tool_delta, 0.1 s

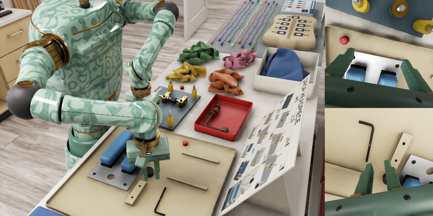R -69 655 606, 1 100 -1, -99 1 -11, 22. L -102 670 888, 0 100 2, 90 1 -43, 90. Base. Camera 737, -3 57 82, 100 6 0

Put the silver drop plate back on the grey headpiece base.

R493525491499499450500 L500500500 B500500500
